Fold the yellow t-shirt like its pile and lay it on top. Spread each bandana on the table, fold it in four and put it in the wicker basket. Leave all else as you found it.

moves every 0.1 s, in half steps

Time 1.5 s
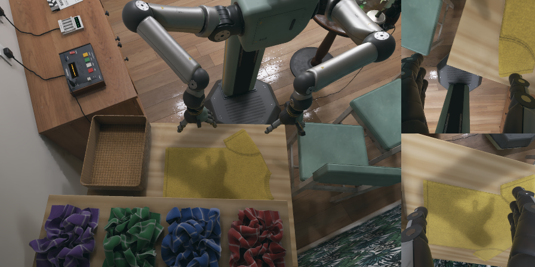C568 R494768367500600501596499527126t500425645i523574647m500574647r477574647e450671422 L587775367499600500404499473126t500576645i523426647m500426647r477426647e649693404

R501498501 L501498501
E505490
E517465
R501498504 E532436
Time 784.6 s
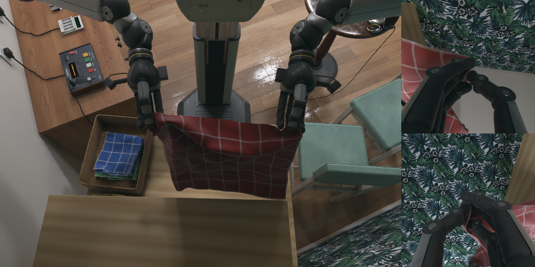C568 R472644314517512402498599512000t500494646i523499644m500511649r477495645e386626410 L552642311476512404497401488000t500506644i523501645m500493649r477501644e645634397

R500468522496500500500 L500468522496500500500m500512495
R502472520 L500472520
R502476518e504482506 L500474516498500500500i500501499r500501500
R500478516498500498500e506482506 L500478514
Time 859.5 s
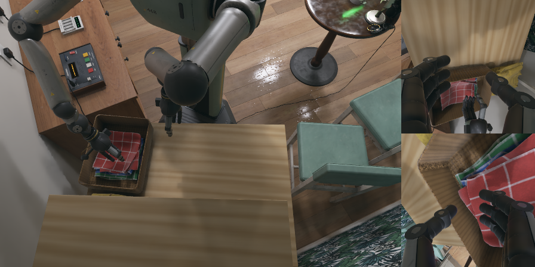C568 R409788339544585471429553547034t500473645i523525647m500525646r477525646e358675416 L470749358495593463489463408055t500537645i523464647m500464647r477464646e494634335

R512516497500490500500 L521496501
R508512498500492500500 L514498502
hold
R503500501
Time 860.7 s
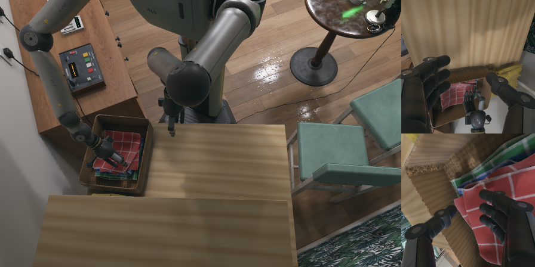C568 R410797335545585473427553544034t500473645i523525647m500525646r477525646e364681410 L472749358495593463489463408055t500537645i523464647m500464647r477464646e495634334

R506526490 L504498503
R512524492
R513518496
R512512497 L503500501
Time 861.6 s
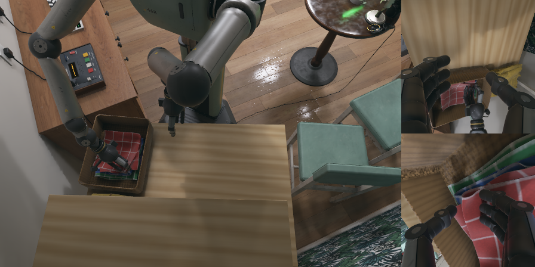C568 R413803333545585473427553544034t500473645i523525647m500525646r477525646e369686407 L472749358495593463489463408055t500537645i523464647m500464647r477464646e495634334

R504498498514500524500
R506496495517500530500
R504498500517500530500
R504496498510500520500
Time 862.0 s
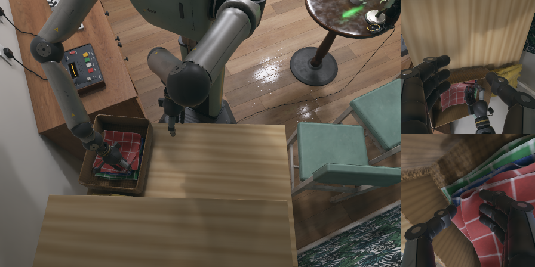C568 R413803333528595483419533549034t500473645i523525647m500525646r477525646e376681399 L473749358495593463489463408055t500537645i523464647m500464647r477464646e495634334

hold
R499498503
hold
hold
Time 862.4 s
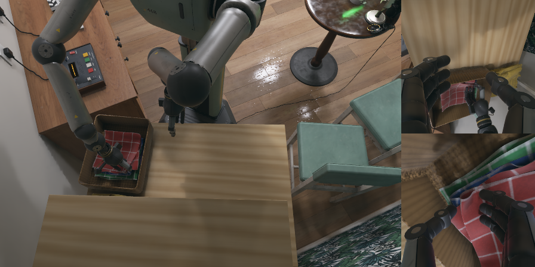C568 R413803333525596484418529549034t500473645i523525647m500525646r477525646e377681397 L472749358495593463489463408055t500537645i523464647m500464647r477464646e495634334

hold
Rt500503500i500497500m500497500r500497500
Rt500504500i500495500m500495500r500496500
Rr500496500
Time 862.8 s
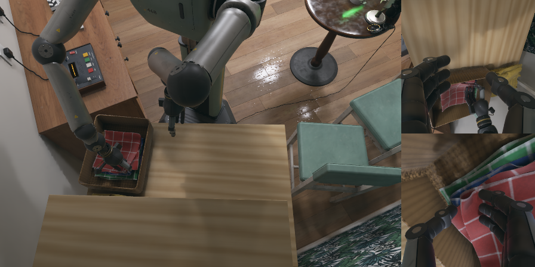C568 R413803333525596484418529549031t500475644i523523647m500523646r477523646e377681397 L473749358495593463489463408055t500537645i523464647m500464647r477464646e495634334

Rt500504500i500495500m500495500r500496500
Rt500504500i500495500m500495500r500496500
Rt500504500i500495500m500495500r500496500
Rt500504500i500495500m500495500r500496500
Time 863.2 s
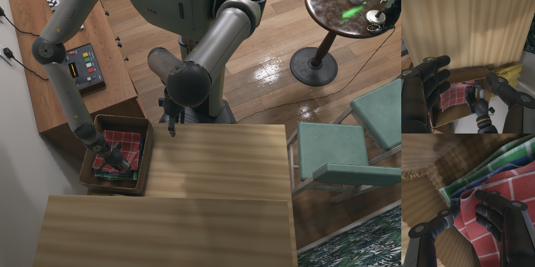C568 R413803333525596484418530549021t500479644i523518647m500518646r477519646e377681397 L473749358495593463489463408055t500537645i523464647m500464647r477464646e495634334

Rt500504500i500495500m500495500r500496500
Rt500504500i500495500m500495500r500496500
Rt500504500i500495500m500495500r500496500
Rt500504500i500495500m500495500r500496500
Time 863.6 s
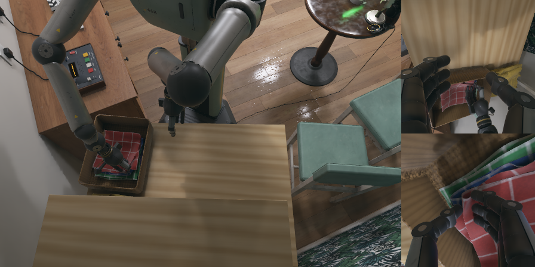C568 R413803333525596484418530549011t500483644i523512647m500512647r477515646e377681397 L473749358495593463489463408055t500537645i523464647m500464647r477464646e495634334

Rt500504500i500495500m500495500r500496500
Rt500504500i500495500m500495500r500496500
Rt500504500i500495500m500495500r500495500
Rt500504500i500495500m500495500
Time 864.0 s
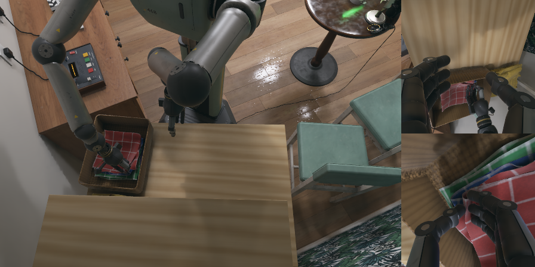C568 R413803333525596484418530549003t500487644i523508647m500508647r477511646e377681397 L473749358495593463489463408055t500537645i523464647m500464647r477464646e495634334

Rt500504500i500495500m500495500r500495500
Rt500504500i500495500m500494500r500495500
Rt500505500r500495500
Rt500506500r500495500
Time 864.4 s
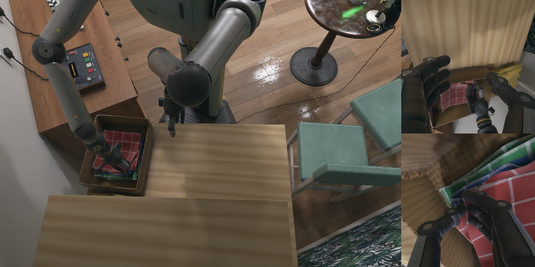C568 R413803333525596484418529549000t500488646i523502647m500505648r477505647e377681397 L473749358495593463489463408055t500537645i523464647m500464647r477464646e495634334

Rt500503499m500495498r500499500
Rt500507497i500497499m500492497r500498499
Rt500510495i500496498m500491496r500497498
hold
hold
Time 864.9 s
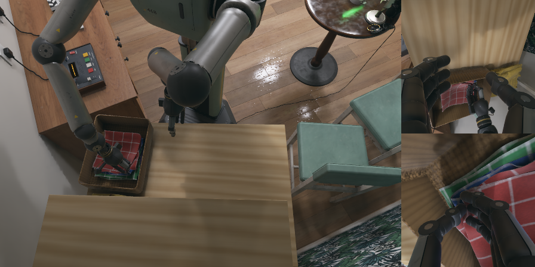C568 R413803333525596484418529549000t500489646i523497645m500506649r477501645e377681397 L473749358495593463489463408055t500537645i523464647m500464647r477464646e495634334

hold
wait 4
R504488503499500498500
R505480502497498495500
R507480501496496491500
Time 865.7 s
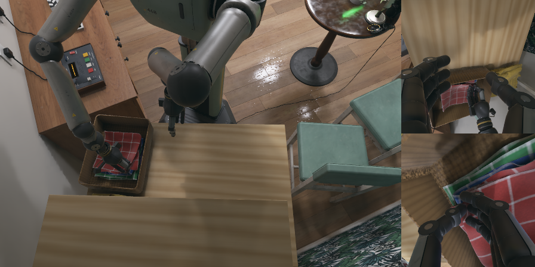C568 R413801333527595484418531548000t500489646i523497645m500506649r477501645e376680398 L473749358495593463489463408055t500537645i523464647m500464647r477464646e495634334

R511484504494496487500
R515488504493496486500
R517492503491496486500
R519496502491496486500
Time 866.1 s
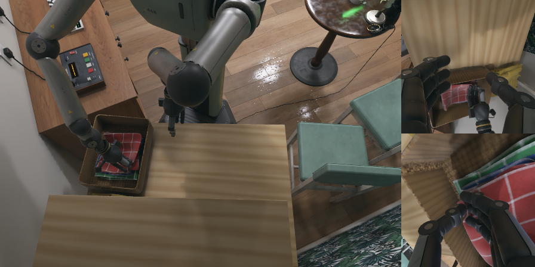C568 R417798333538590479421543543000t500489646i523497645m500506649r477501645e372680402 L473749358495593463489463408055t500537645i523464647m500464647r477464646e495634334

R518496500493496486500
R516498501493496486500
R515500504493498486500
R515502504493496486500
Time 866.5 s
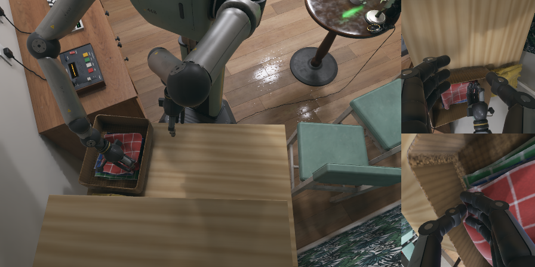C568 R420798333548584476425554539000t500489646i523497645m500506649r477501645e370683405 L473749358495593463489463408055t500537645i523464647m500464647r477464646e495634334

R514502502493496486500
R511504504495498489500
R506502504495498494500
hold
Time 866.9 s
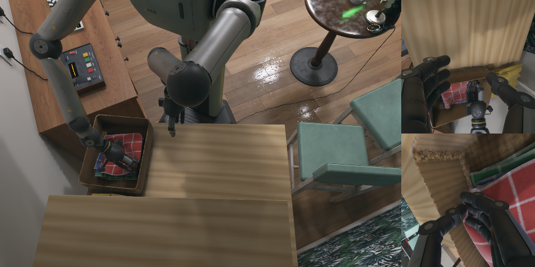C568 R422799333554580473428560535000t500489646i523497645m500506649r477501645e370686407 L473749358495593463489463408055t500537645i523464647m500464647r477464646e495634334

hold
R503498501
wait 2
R501500502501502502500
R499504503502502504500
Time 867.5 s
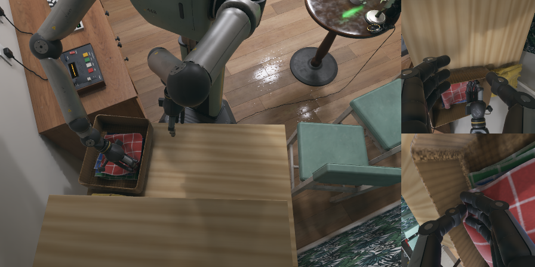C568 R422799333553580473428560536000t500489646i523497645m500506649r477501645e370686407 L472749358495593463489463408055t500537645i523464647m500464647r477464646e495634334

R496506502503504505500
R493506503503504507500
R495506504503504507500
R497504504503502505500
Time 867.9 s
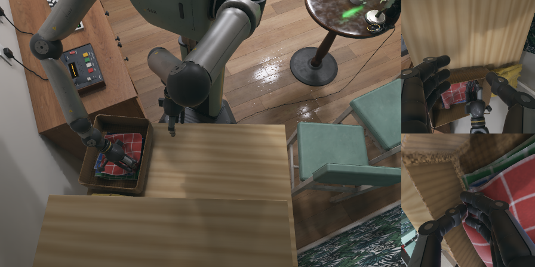C568 R421801333549583474426555539000t500489646i523497645m500506649r477501645e371686406 L473749358495593463489463408055t500537645i523464647m500464647r477464646e495634334

R499502503
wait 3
Rt500508496i500501500m500492496r500501500
Rt500501498i500510501m500501498r500508501
Rt500493499i500516501m500510498r500516501
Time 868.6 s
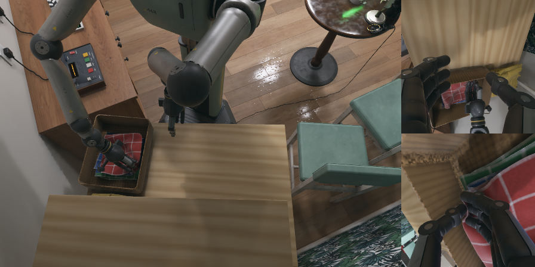C568 R420802333548584474426555539000t500489645i523499645m500507648r477502645e371686406 L473749358495593463489463408055t500537645i523464647m500464647r477464646e495634334

Rt500490500i500516501m500512499r500517502
Rt500490500i500515501m500512499
Rm500507500
Rt500497500r500503500
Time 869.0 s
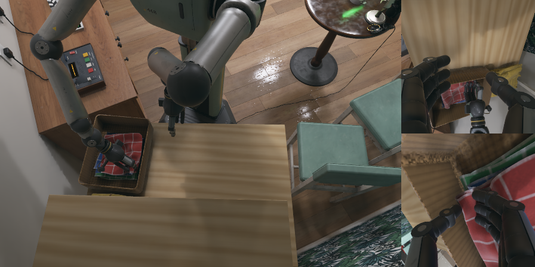C568 R420802333548584474426555539020t500480645i523516646m500518646r477518647e371686406 L473749358495593463489463408055t500537645i523464647m500464647r477464646e495634334

Rm500501500
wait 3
R501496502
hold
R501496502
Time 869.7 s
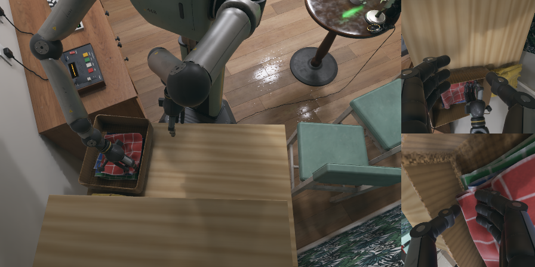C568 R420801333548584474426555539022t500479645i523519647m500519647r477519647e371686406 L473749358495593463489463408055t500537645i523464647m500464647r477464646e495634334

R499494503
R497492504
R495490504
R495486504
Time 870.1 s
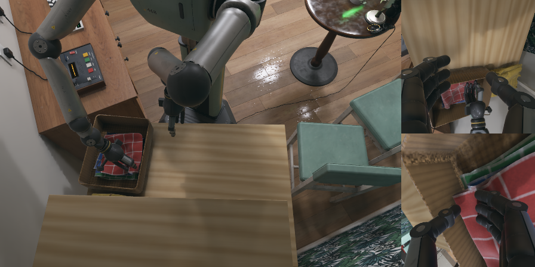C568 R420800334548584474426555539022t500479645i523519647m500519647r477519647e370685407 L473749358495593463489463408055t500537645i523464647m500464647r477464646e495634334

R494482505
R492476506
R491472509501504502500
R487470511502508504500
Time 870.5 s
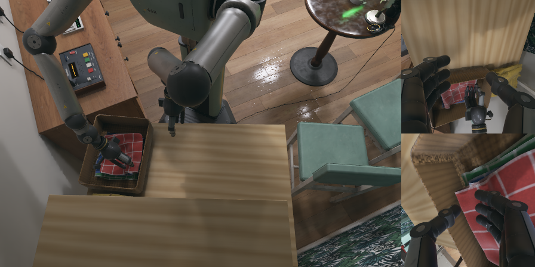C568 R417795335547584474426554540022t500479645i523519647m500519647r477519647e366681408 L473749358495593463489463408055t500537645i523464647m500464647r477464646e495634334

R484466512504514503500
R479460517504518505500
R477456518505520506500
R474454519505522506500
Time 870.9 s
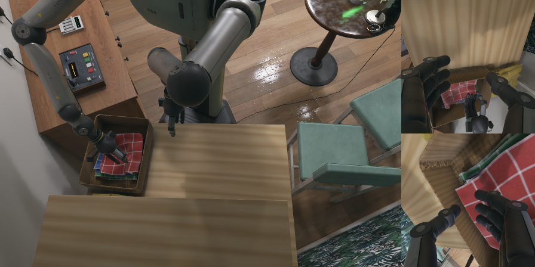C568 R413787338541587471430550551022t500479645i523519647m500519647r477519647e360676414 L472749358495593463489463408055t500537645i523464647m500464647r477464646e495634334

R470454521505522506500
R469454524505522506500
R471454523504524505500e476466525
R474456524504526505500
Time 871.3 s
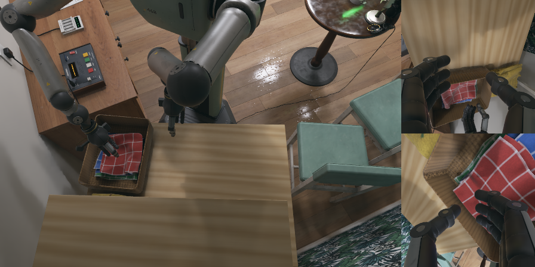C568 R405777342531589467438545565022t500479645i523519647m500519647r477519647e353668421 L472749358495593463489463408055t500537645i523464647m500464647r477464646e495634334

R476460525506530504500
R476460525506532504500
R476460525506534504500
R477462527506534504500
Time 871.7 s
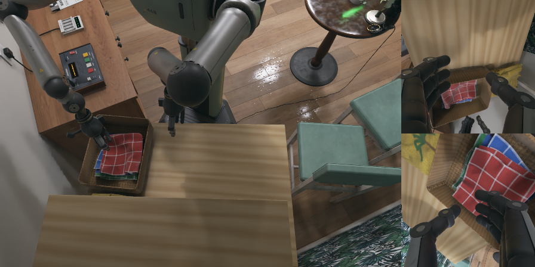C568 R399769348520592465455540580022t500479645i523519647m500519647r477519647e349663428 L472749358495593463489463408055t500537645i523464647m500464647r477464646e495634334

R478464528506532504500
R478464528506532504500
R481470525506528504500
R486478518504520503500
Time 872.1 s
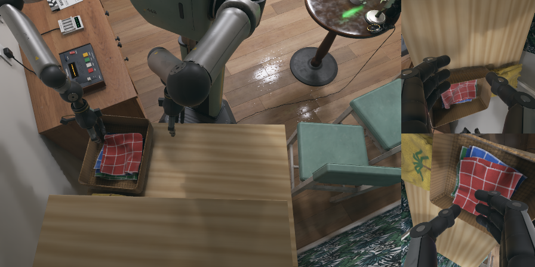C568 R393761354510593466474536590022t500479645i523519647m500519647r477519647e346659433 L472749358495593463489463408055t500537645i523464647m500464647r477464646e495634334

R494486510503512501500
R500494504
hold
hold
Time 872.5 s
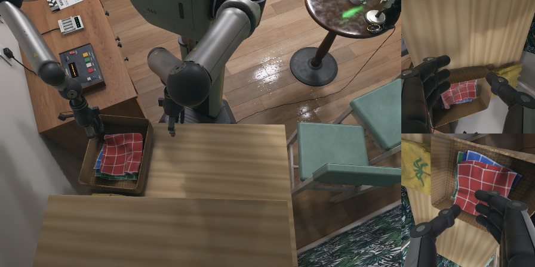C568 R392760355508594466479535591022t500479645i523519647m500519647r477519647e346658433 L472749358495593463489463408055t500537645i523464647m500464647r477464646e495634334

hold
hold
hold
R504498500
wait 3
R504494505500502500500t500497500i500504500m500503500r500503500
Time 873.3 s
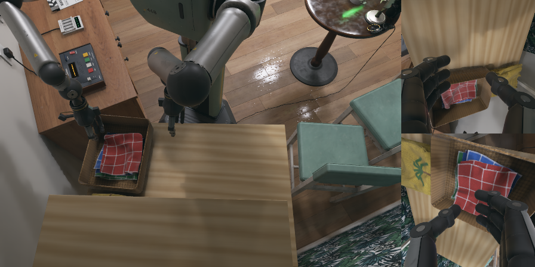C568 R392760355508594466479534591022t500479645i523519647m500519647r477519647e346658433 L472749358495593463489463408055t500537645i523464647m500464647r477464646e495634334

R506490508498504501500t500493500i500507500m500507500r500507500
R507484510497504499500t500490500i500510500m500510500r500510500
R510480511496506500500t500488500i500511500m500512500r500511500
R511476514496508500500t500487500i500512500m500512500r500512500
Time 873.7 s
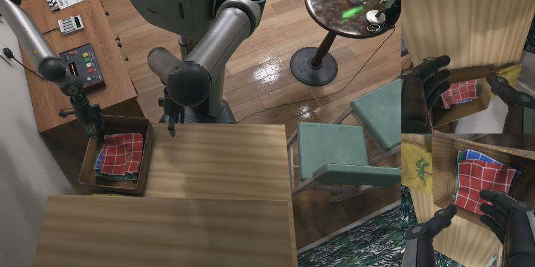C568 R393757356507593464482536591039t500471645i523528647m500528647r477528647e345658435 L472749358495593463489463408055t500537645i523464647m500464647r477464646e495634334

R512474516496508500500t500487500i500512500m500512500r500512500
R512472516496510500500t500487500i500512500m500512500r500512500
R513470518496510500500t500491500m500508500
R513472518496510500500
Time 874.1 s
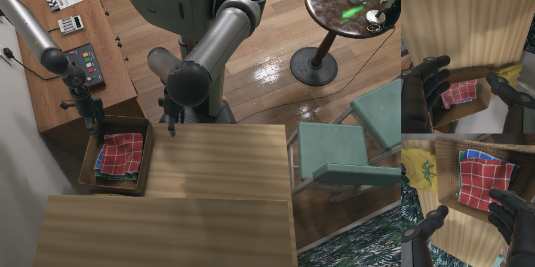C568 R395751360504592461489540591065t500458645i523541647m500541647r477541647e344656439 L472749358495593463489463408055t500537645i523464647m500464647r477464646e495634334

R513472518496510500500
R512472516496510500500
R512472516496508500500e495486504
R515472517495508498500e496484506
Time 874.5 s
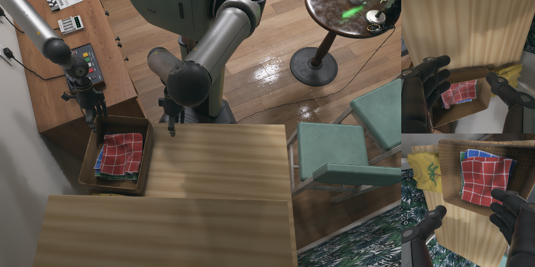C568 R398745363501590457496543590069t500456645i523543647m500542647r477543647e344654441 L472749358495593463489463408055t500537645i523464647m500464647r477464646e495634334

R512472516496510500500
R512476516496508500500
R511480513496506500500
R508484512497506499500
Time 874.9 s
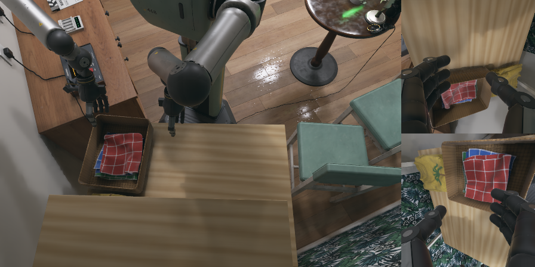C568 R399741366499589454501546589069t500456645i523543647m500542647r477543647e343651442 L472749358495593463489463408055t500537645i523464647m500464647r477464646e495634334

R506488508498504501500
hold
hold
hold
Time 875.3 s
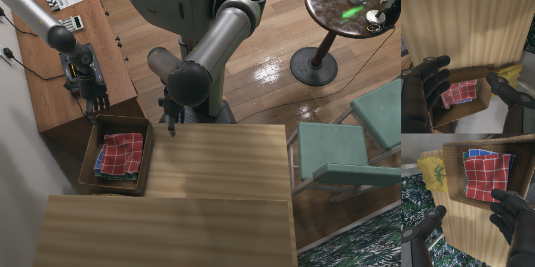C568 R400739367498588453503547588069t500456645i523543647m500542647r477543647e343651442 L472749358495593463489463408055t500537645i523464647m500464647r477464646e496634334

E506497
E524490
E552480
E583469
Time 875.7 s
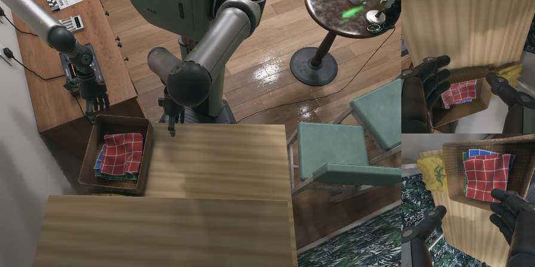C568 R400739367498588453503547588069t500456645i523543647m500542647r477543647e343651442 L472749358495593463489463408055t500537645i523464647m500464647r477464646e496634334

E612458
E636450
E651444
E657442
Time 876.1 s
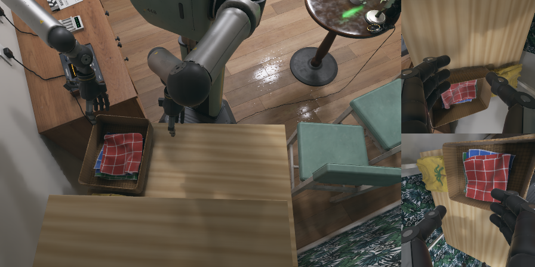C568 R400739367498588453503547588069t500456645i523543647m500542647r477543647e343651442 L472749358495593463489463408055t500537645i523464647m500464647r477464646e495634334

R504498501 E654443
E643447
E623454
E596464
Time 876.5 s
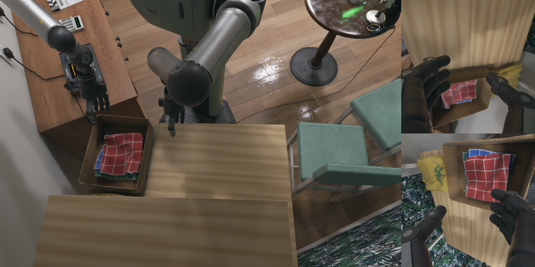C568 R400739367498588453503547588069t500456645i523543647m500542647r477543647e343651442 L472749358495593463489463408055t500537645i523464647m500464647r477464646e495634334

E563476
hold
hold
hold
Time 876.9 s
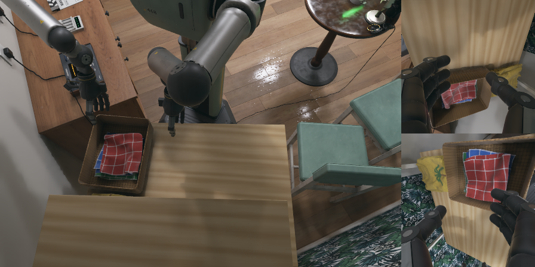C568 R400739367498588453503547588069t500456645i523543647m500542647r477543647e343651442 L472749358495593463489463408055t500537645i523464647m500464647r477464646e495634334

hold
hold
hold
hold
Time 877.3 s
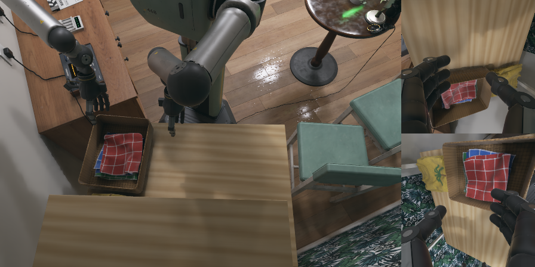C568 R400739367498588453503547588069t500456645i523543647m500542647r477543647e343651442 L472749358495593463489463408055t500537645i523464647m500464647r477464646e495634334

hold
hold
hold
hold
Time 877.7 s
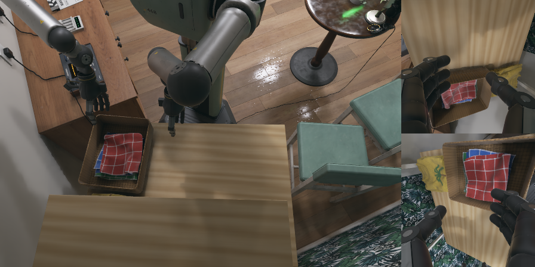C568 R400739367498588453503547588069t500456645i523543647m500542647r477543647e343651442 L472749358495593463489463408055t500537645i523464647m500464647r477464646e496634334

done
